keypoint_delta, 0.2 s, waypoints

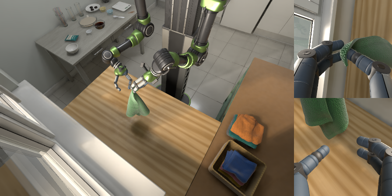R -212 834 605, 15 54 -83, -96 -12 -25, 47, tips 0 -33 146, 12 31 147, -12 32 147. L -111 657 466, -79 55 -28, 34 77 54, 0, tips 0 8 143, 12 -7 145, -12 -5 145. Base. Camera 1833, -6 85 53, 100 7 0

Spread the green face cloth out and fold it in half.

R493513493519504513515500498t500499500i500501500m500500500 L501511494499501506495499514t500486493i500514494m500511494 B500500500
